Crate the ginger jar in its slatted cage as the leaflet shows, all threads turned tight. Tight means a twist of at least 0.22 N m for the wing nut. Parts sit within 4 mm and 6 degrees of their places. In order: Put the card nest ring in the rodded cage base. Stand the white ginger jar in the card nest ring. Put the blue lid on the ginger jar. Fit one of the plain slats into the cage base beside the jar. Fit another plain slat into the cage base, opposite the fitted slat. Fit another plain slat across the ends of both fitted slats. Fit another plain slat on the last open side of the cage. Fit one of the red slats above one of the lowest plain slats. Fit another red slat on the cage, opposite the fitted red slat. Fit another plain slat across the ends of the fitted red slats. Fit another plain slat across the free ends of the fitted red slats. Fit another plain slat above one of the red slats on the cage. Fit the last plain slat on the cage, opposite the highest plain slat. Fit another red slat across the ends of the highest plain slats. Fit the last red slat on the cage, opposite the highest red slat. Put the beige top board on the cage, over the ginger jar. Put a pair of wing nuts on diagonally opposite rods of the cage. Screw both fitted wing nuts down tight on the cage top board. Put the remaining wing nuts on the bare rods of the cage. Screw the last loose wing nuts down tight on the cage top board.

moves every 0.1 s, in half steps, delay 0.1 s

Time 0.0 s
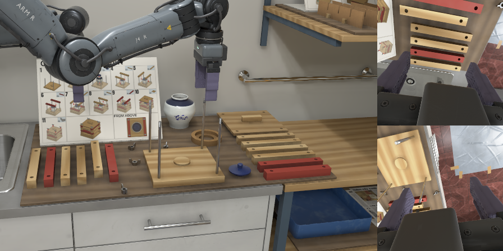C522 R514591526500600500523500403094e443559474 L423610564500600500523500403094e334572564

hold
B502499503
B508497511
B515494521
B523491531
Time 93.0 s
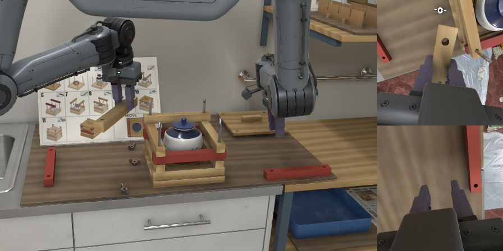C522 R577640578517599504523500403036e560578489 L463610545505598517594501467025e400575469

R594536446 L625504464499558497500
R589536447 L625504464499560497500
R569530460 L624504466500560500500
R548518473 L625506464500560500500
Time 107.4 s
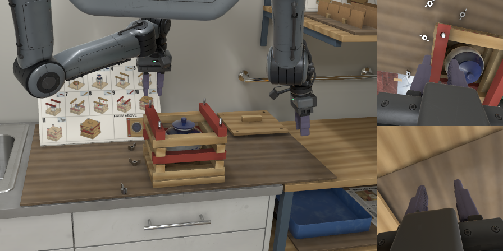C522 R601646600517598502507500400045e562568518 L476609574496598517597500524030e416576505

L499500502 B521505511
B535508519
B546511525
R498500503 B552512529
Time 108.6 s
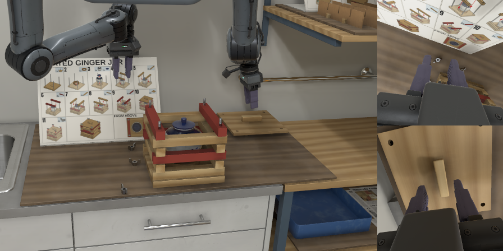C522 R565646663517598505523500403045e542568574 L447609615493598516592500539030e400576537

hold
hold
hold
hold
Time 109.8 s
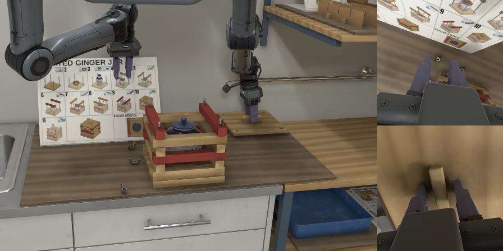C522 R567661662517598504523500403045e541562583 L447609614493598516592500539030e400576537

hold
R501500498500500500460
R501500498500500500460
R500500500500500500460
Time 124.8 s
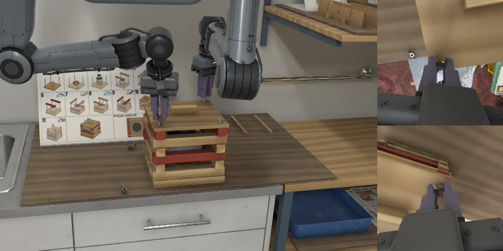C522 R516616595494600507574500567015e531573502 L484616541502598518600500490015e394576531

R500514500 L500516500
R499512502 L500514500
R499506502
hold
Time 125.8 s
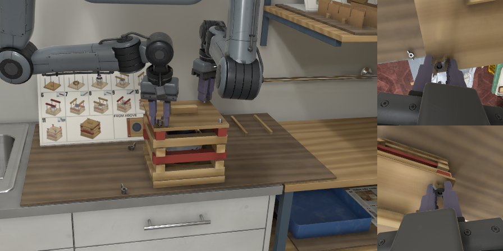C522 R516619594494600507574500567017e531573501 L484619541501598517600500490033e394576530

hold
hold
hold
R498498499497500498500 L498500499494500501500
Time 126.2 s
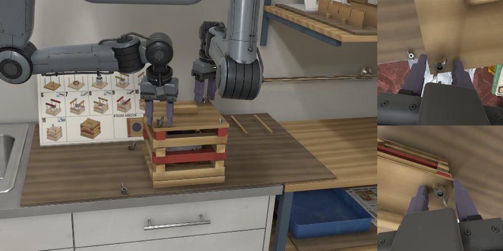C522 R516620594494600507574500567044e531573502 L484619541502598517600500490044e393576530

R496498495494500495500 L494500501486500502500
R493500492492500494500 L490500500479500501500
R493500492493500492500 L488502499478500503500
R505498484495498494500 L489502484483498502500
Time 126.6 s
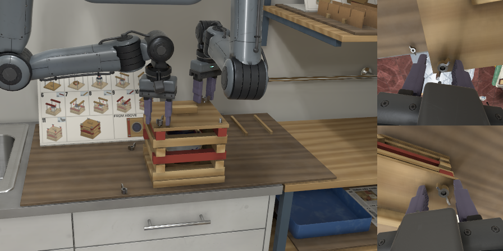C522 R515619593498600502574500567044e535574504 L483619541501600505600500490044e395577520

R524498468497492498500 L492500464493496500500
R515502454497488500500 L475500461500494500500
R483502449500486500500 L451500482502494501500
R460500470500486500500 L450500512500494500500
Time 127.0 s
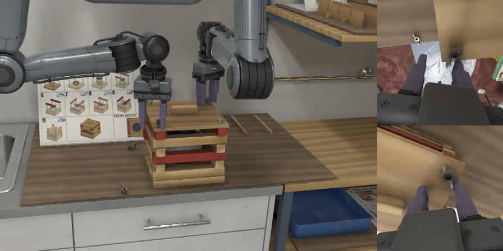C522 R517619586500600500570500572044e537572499 L478620535500600500600500494044e393577513

R454500500500486500500 L473500535500494500500
R455500526500486500500 L490500553500494500500
R459500537500486500500 L502500560500494500500
R474498543499488502500 L519500547502494501500
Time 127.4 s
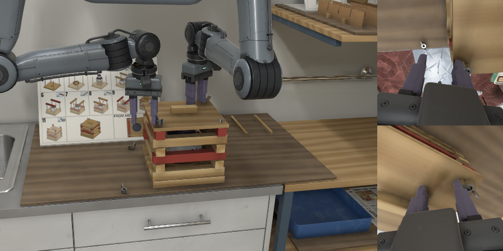C522 R508619586501600500562500579044e542573502 L473620543500600500600500498044e389576510

R512500550499488502500 L550500521502494501500
R540500536500486500500 L554500491500494500500
R552500505502486501500 L532500464500494500500
R553500477500486500500 L511500443500494500500
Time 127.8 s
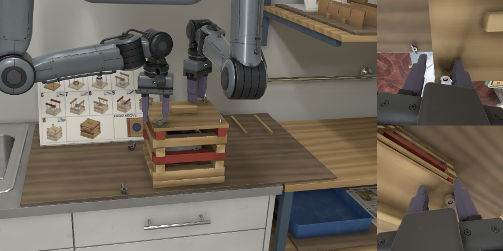C522 R512619595500600500553500585044e535575509 L481620545499600500600501502043e398578514

R554500466501488498500 L503500437498494499500
R536500460501488498500 L485500451498494499500
R500500447500486500500 L451500475500496500500
R470502457500486500500 L445500503500496500500
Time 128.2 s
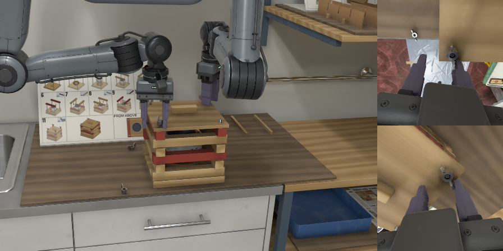C522 R520619587500600500545500589044e533572499 L479619534500600500600500507044e394577515

R457502484498488499500 L466502532500494500500
R451500511498488499500 L485502552500494500500
R447500523500486500500 L494500561500494500500
R462500534500486503500 L512500550502494501500
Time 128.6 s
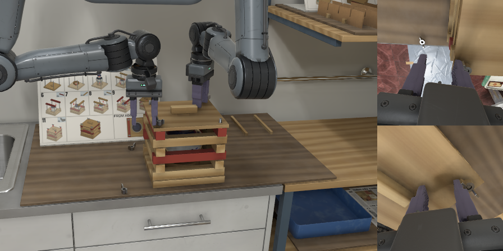C522 R511619584501600500536500593044e538571498 L473620541500600499599500510044e388576512

R497500550500486503500 L546500525502494501500
R528500546500486500500 L554500499500494500500
R547498521500486500500 L536498470501494498500
R558498494500486500500 L519500446501494498500
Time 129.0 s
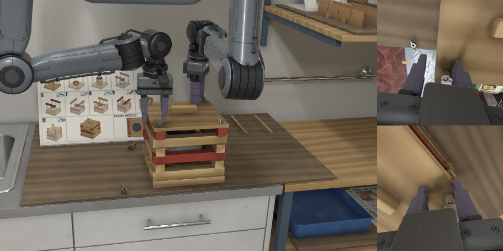C522 R512619593500600499525501597043e533575506 L481620545500600500599500515043e396578514

R559500485501488498500 L512500439500494500500
R545502471501488498500 L492500448500496500500
R515500451500486500500 L456500469500496500500
R486500449500486500500 L444500495497494500500
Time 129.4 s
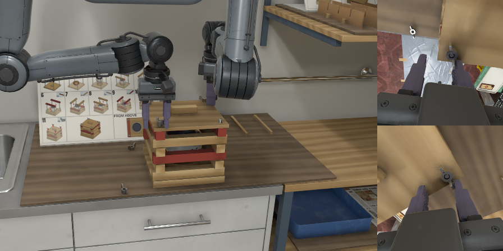C522 R522619588500600500515500599044e529572500 L480620534500600501598500519044e394577517

R461502472500488500500 L459502527497494500500
R451500495500488500500 L479502550500494500500
R446500504500486500500 L486500557502494501500
R454500520499486502500 L505498549502494501500
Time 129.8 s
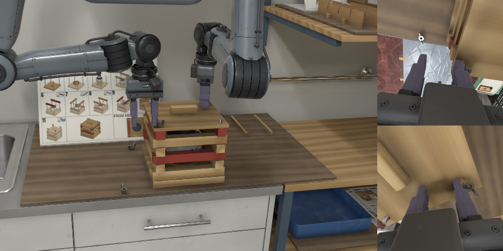C522 R514619583500600500506500600044e534570495 L473620540500600500597500523044e387576513

R481500548499486502500 L541500532500494500500
R510500553500486500500 L555500507500494500500
R537498534502486501500 L541498476501494498500
R556500513500486500500 L526498449501494498500
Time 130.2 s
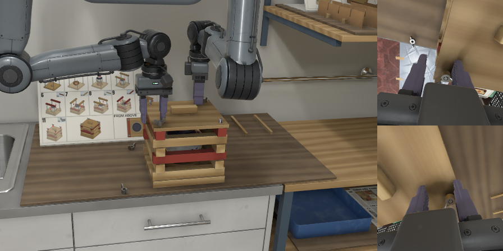C522 R512619591500600500495500600044e532574504 L480620544500600500596501528043e395577516

R560500503500488500500 L518500441500494500500
R554500489500488500500 L499500449500494500500
R530500458500486500500 L461500465500494500500
R502500448501486498500 L446502489500494500500
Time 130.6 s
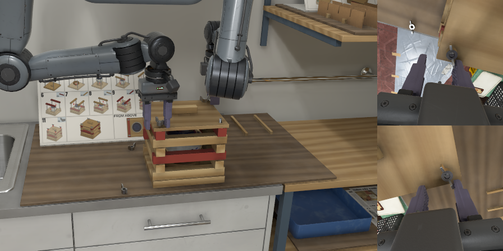C522 R524619590499600500484500599044e524573502 L481620533500600501595500532044e395577519

R474502462501488498500 L457502520499494502500
R455502480498488499500 L473502545
R447500487498486499500 L479500554500494500500
R451500508499486502500 L497500550500492500500
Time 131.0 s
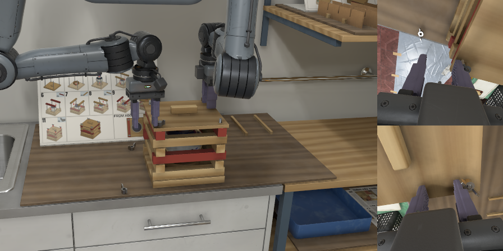C522 R518619583500600500475500597044e529570495 L473620538500600500593500536044e387576516

R470500540499486502500 L538500536500494500500
R494498554502486501500 L555498514501496498500
R526498545502486501500 L545498481501494498500
R535500527504490501500 L528500466502496497500
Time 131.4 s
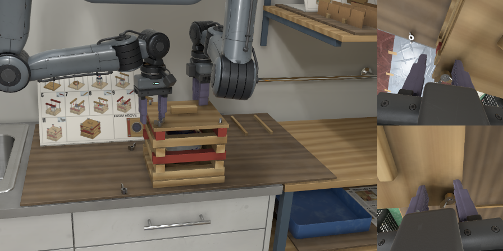C522 R514619590500600500464500593044e528573502 L480620544500600500592500540043e394577517

R518500516510496503500 L522500481504498488500
R504500511515500504500 L517500498504500485500
R496500509513500503500 L508500503503500490500
R497498508509500502500 L506498502503500492500
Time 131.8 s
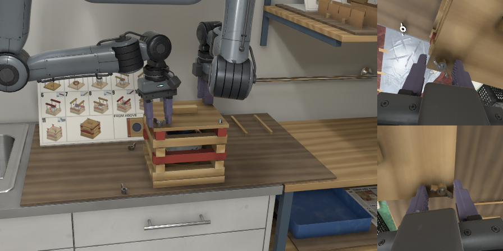C522 R517619594498600508461492592044e527573502 L484620541507600502591492542044e394577517

hold
hold
hold
R501500498500500500460 L500500500500500500460
R501500498500500500460 L500500500500500500460
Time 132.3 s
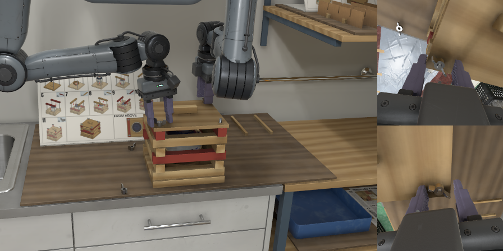C522 R517619594497599510461490592044e529573501 L484620541510599504590490541044e393577516

R500500500500500500460 L500500500500500500460
hold
R500500500500500500467 L500500500500500500470
hold
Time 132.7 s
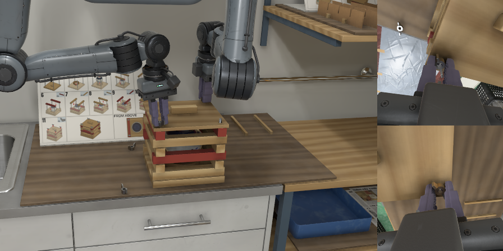C522 R517619594497599510461490592019e529573501 L484620541509599503590490542017e393577516

hold
hold
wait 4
R500500503499546504504 L502500501504546501504
R500500503498590509500 L502500501509590502500
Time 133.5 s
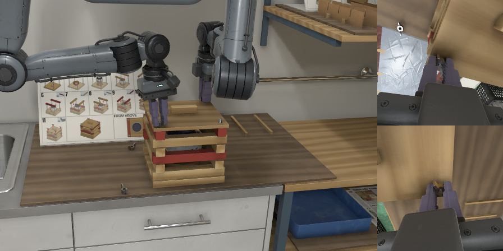C522 R517619594498600509466490594015e529573501 L484620541509600503593490537015e393577517

R500500503499604512500 L503500502512604501500
R500500503500606513500 L503500502512604501500
R500500503500606510500 L503500502512604501500
R500500503500606510500 L503500502512606501500
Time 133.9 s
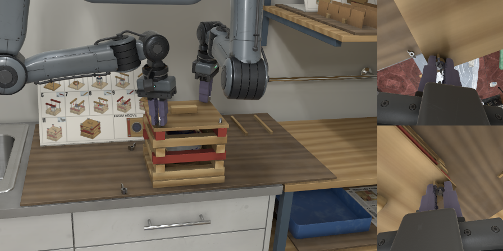C522 R517619594497600509544493590015e534573501 L484620541509600503591493460015e394577511

R500500503499606512500 L503500502510606503500
R500500503499606512500 L503500502510606503500
R500500503499606512500 L503500502512606501500
R500500503499606512500 L503500502512606501500
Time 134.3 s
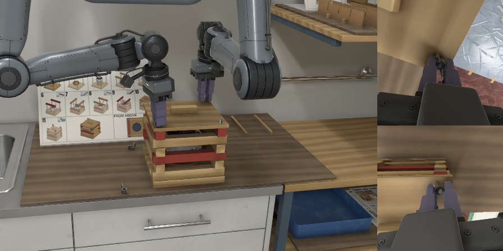C522 R517619594497600510595500530015e542573502 L484620541509600503534500406015e397577505

R500500503497606510500 L502500501510608503500
R500500503497606510500 L502502501510608503500
R500500503499606512500 L502500501510608503500
R500500503499606512500 L502500501512606504500
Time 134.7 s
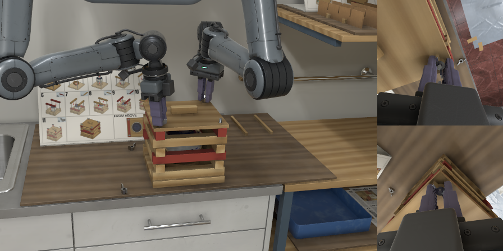C522 R517619594498600509587506452015e549573505 L484620541510599502455507411015e401577500

R500500503499608512500 L502500501513606503500
R500500503499608512500 L502500501513608503500
R500500503497608513500 L502502501512608504500
R500500503499600512504 L502502501512602504504
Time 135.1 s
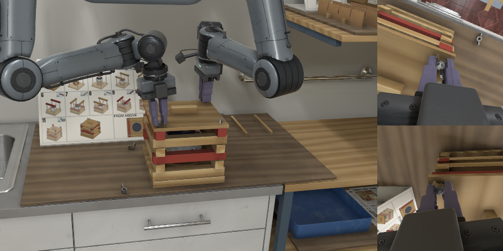C522 R517619594498600510525510404016e555572509 L484619541510599503405510471016e406576495

R500502503500562507500 L502502501509564502500
R500502503502526504500
R500502503503512502504 L502502501503508500504
hold
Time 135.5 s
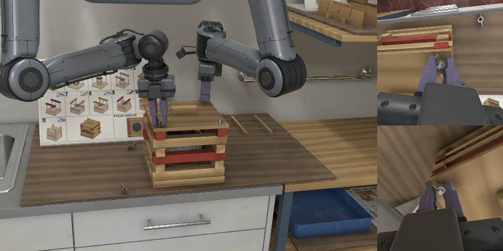C522 R517619594498600509491509401019e558573512 L484619541509600503401509506016e410576493

R500502503503508502504
L502502501502506497500
hold
hold
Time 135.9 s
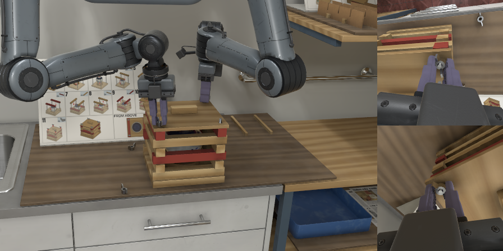C522 R517619594498600509490509401019e557573512 L484619541509600503401509507017e410576493

L502502501506534499500
L502502501507556500500
L503502500506542499504
L502502497502520497504
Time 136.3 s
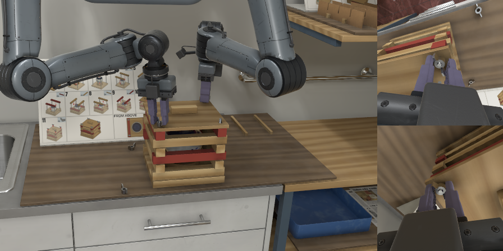C522 R517619594498600509489509401019e558573512 L484619541508600503404507527023e411576492

L501502496501512498504
L501502496501510498500
L501502496501506498504
hold
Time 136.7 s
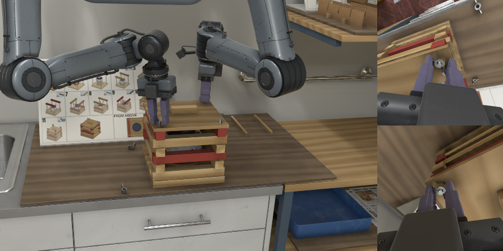C522 R517619594498600509489509401019e557573512 L484619541509600504405507531024e411576493

hold
R500502503502506501511 L501502496498506499510
hold
hold
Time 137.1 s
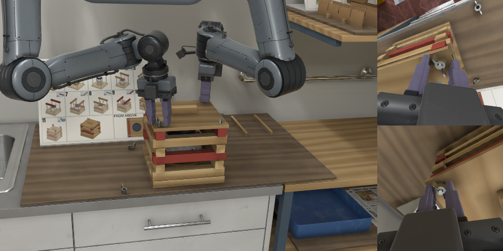C522 R517619594498600509489508401019e557573512 L484620541509600503406508533034e411576492

hold
R498500499
hold
R500484500 L498486499
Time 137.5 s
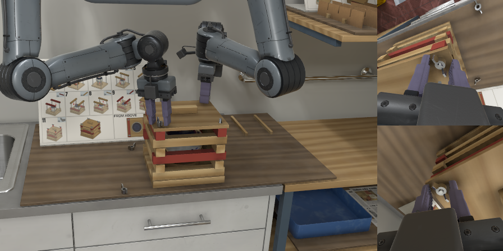C522 R517619594497600509487509401030e557573512 L484620541510599503406508534034e411576492

R501460496 L497460498
R502452494497500500500 L492458507500490500496
R501464496492500501500 L486478525500476503500
R497474498489500501500 L478496546499460504500
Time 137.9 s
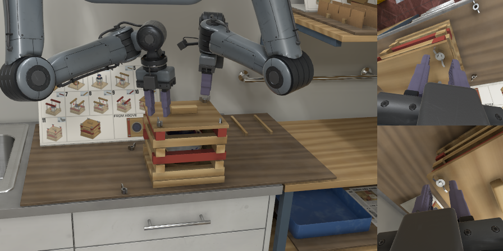C522 R517611593497600508487508401030e562572515 L483613542510599504404508528033e415574487

R500478497489500501500 L472500559499444504500
R501484498489500501500 L468500568498432506500
L465500572498430506500
L466500574498430506500
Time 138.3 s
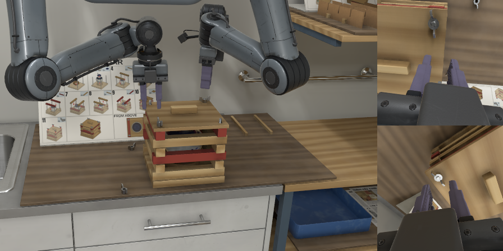C522 R517607593496600500487500401030e561573519 L477613556503600505401504483030e417575492

L467500573499430504500
L465500572499430504500
L465500572499430502500
L466502570500430500500
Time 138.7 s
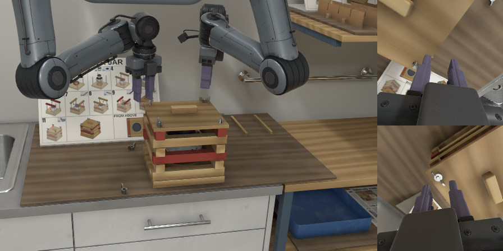C522 R517607593496600500487500401030e561573519 L470613570498600504420501440030e419577501

L463504568500430500500
L458508558498432499500
L451516548498432499500
L442524536500430500500
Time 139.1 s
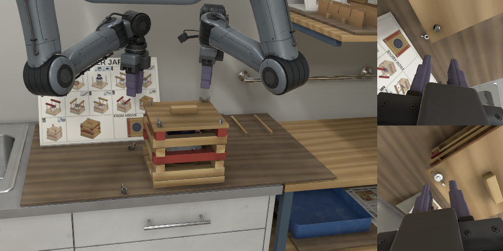C522 R517607593496600500487500401030e561573519 L460614586497600500469500405030e420578509

L435530529503430500500
L433532525501430498500
L432534523500430500500
L433534525500430500500
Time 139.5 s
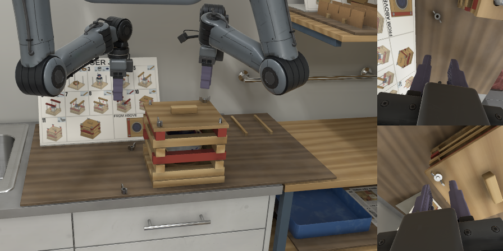C522 R517607593496600500487500401030e561573519 L445621593498600499524500403030e415579510

L433534525501432498500
L432534523503432500500
L432534523503430500500
L433532525501430498500
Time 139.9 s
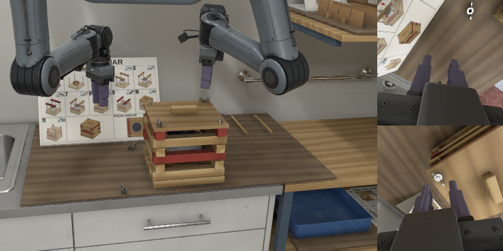C522 R517607593496600500487500401030e561573519 L430629598499600499571500429030e412579510

L436532524500432500500
L444528520502442501500
L458520516502458501500
R501500498 L476512509500474500500
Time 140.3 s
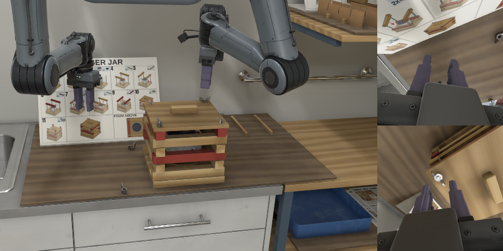C522 R517607593496600500487500401030e561573519 L417635603500600500595500470030e411579513

L489504504
L497502500502498501500
hold
hold
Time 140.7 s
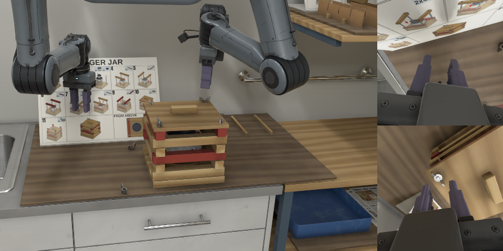C522 R517607593496600500487500401030e561573519 L415637604500600500598500478030e411579514

B499501497
B496503489
B493505477
B490508465
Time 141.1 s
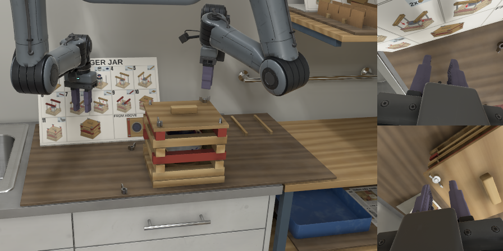C522 R518607591496600500484500401030e561573517 L416637604500600500597500476030e410579514

B488511454
R498500499 B486514445
B483516438
B481518432
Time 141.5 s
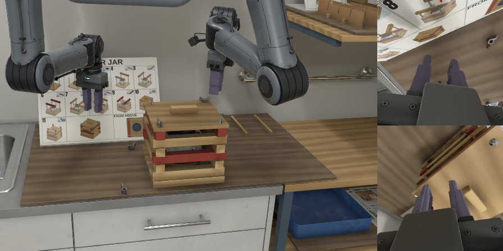C522 R524607577496600501470500405030e556573500 L426637605500600500592500461030e407579517

B481519427
B481519425
B481519426
B481518428
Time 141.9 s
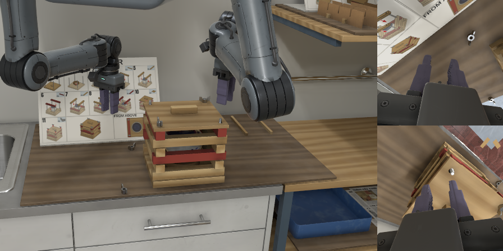C522 R529607557496600502451500413030e544573472 L438637605500600500583500444030e401579522

B482517432
B483516438
B485514445
B488512455
